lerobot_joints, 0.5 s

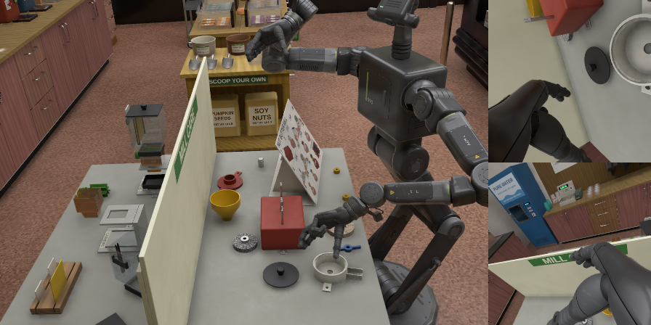R joints 93 25 -39 115 54 -102 117, 452 -36 625, 39 76 -51, 88 -47 -2, 96, tips 15 -12 123, 21 106 124, 4 106 125, -13 107 122, -28 104 102. L joints 12 74 -34 117 24 -35 -23, 467 380 161, 66 49 -57, -48 86 19, 96, tips 15 12 123, 24 -105 124, 6 -106 125, -10 -40 66, -21 -39 59. Torso joints 385. Base. Camera 971 1421 1133, -24 -83 -50, -95 31 -7
{"right_j1.pos": 92.5, "right_j2.pos": 25.0, "right_j3.pos": -38.7, "right_j4.pos": 114.8, "right_j5.pos": 53.9, "right_j6.pos": -102.3, "right_j7.pos": 117.3, "right_grip.pos": 100, "right_thumb_x.pos": 14.9, "right_thumb_y.pos": -12.0, "right_thumb_z.pos": 123.1, "right_index_x.pos": 21.1, "right_index_y.pos": 105.6, "right_index_z.pos": 124.2, "right_middle_x.pos": 3.9, "right_middle_y.pos": 106.3, "right_middle_z.pos": 125.3, "right_ring_x.pos": -12.6, "right_ring_y.pos": 106.7, "right_ring_z.pos": 121.6, "right_little_x.pos": -28.2, "right_little_y.pos": 104.4, "right_little_z.pos": 102.2, "left_j1.pos": 11.6, "left_j2.pos": 73.6, "left_j3.pos": -33.5, "left_j4.pos": 117.4, "left_j5.pos": 23.5, "left_j6.pos": -34.8, "left_j7.pos": -23.3, "left_grip.pos": 100, "left_thumb_x.pos": 15.1, "left_thumb_y.pos": 12.3, "left_thumb_z.pos": 123.0, "left_index_x.pos": 23.7, "left_index_y.pos": -105.4, "left_index_z.pos": 124.3, "left_middle_x.pos": 5.9, "left_middle_y.pos": -106.1, "left_middle_z.pos": 125.3, "left_ring_x.pos": -10.1, "left_ring_y.pos": -40.3, "left_ring_z.pos": 66.5, "left_little_x.pos": -21.1, "left_little_y.pos": -38.8, "left_little_z.pos": 59.4, "t1.pos": 385.1, "forward.pos": 0.0, "left.pos": 0.0, "turn_left.pos": 0.0}

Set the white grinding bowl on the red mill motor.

{"right_j1.pos": 92.6, "right_j2.pos": 25.0, "right_j3.pos": -38.7, "right_j4.pos": 114.8, "right_j5.pos": 53.9, "right_j6.pos": -102.3, "right_j7.pos": 117.3, "right_grip.pos": 100, "right_thumb_x.pos": 14.9, "right_thumb_y.pos": -12.0, "right_thumb_z.pos": 123.1, "right_index_x.pos": 21.1, "right_index_y.pos": 105.6, "right_index_z.pos": 124.3, "right_middle_x.pos": 3.9, "right_middle_y.pos": 106.3, "right_middle_z.pos": 125.3, "right_ring_x.pos": -12.6, "right_ring_y.pos": 106.7, "right_ring_z.pos": 121.6, "right_little_x.pos": -28.2, "right_little_y.pos": 104.3, "right_little_z.pos": 102.2, "left_j1.pos": 30.6, "left_j2.pos": 61.4, "left_j3.pos": -41.4, "left_j4.pos": 106.3, "left_j5.pos": 51.2, "left_j6.pos": -62.1, "left_j7.pos": -19.1, "left_grip.pos": 100, "left_thumb_x.pos": 15.0, "left_thumb_y.pos": 11.9, "left_thumb_z.pos": 123.1, "left_index_x.pos": 23.8, "left_index_y.pos": -105.4, "left_index_z.pos": 124.3, "left_middle_x.pos": 5.5, "left_middle_y.pos": -106.2, "left_middle_z.pos": 125.3, "left_ring_x.pos": -10.2, "left_ring_y.pos": -40.6, "left_ring_z.pos": 66.2, "left_little_x.pos": -20.7, "left_little_y.pos": -38.8, "left_little_z.pos": 59.5, "t1.pos": 385.0, "forward.pos": -0.2, "left.pos": 0.2, "turn_left.pos": 0.0}
